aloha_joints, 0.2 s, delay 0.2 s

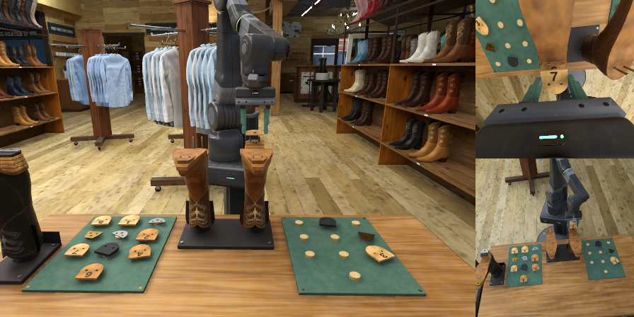R joints -43 16 98 0 66 27, 382 208 1030, 0 0 -100, 27 -96 0, 52. Torso joints 436. Base. Camera 1266 435 1209, -92 -29 -28, -30 95 -1
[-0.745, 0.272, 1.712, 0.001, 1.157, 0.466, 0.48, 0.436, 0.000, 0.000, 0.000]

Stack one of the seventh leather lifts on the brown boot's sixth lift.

[-0.745, 0.293, 1.737, 0.001, 1.111, 0.466, 0.38, 0.436, 0.000, 0.000, 0.000]
